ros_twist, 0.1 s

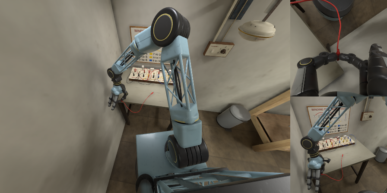R 515 356 57, -27 3 -96, -61 76 20, 2, tips 0 -15 157, 30 104 173, 0 10 160, -30 99 175. Base. Camera 13 196 787, 58 -7 -81, -12 -99 0

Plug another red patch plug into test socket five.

twist: {linear: {x: 0.281, y: -0.156, z: 0.021}, angular: {x: 0.09, y: 0.39, z: -1.11}}
gripper: {position: 0.000}
thumb: {thumb_x: 0.000, thumb_y: 0.000, thumb_z: 0.000}
index: {index_x: 0.000, index_y: 0.000, index_z: 0.000}
middle: {middle_x: 0.000, middle_y: 0.000, middle_z: 0.000}
ring: {ring_x: 0.000, ring_y: 0.000, ring_z: 0.000}
cmd_vel: {linear: {x: 0.000, y: 0.000}, angular: {z: 0.00}}
